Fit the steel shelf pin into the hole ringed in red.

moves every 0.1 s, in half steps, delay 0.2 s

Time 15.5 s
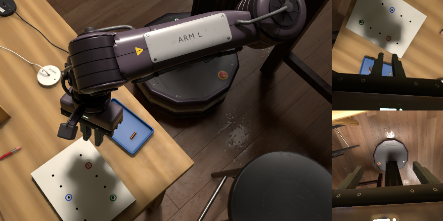C566 R483621416500600500441500581110e462513483 L472672305491596475409502541018e549605341

done
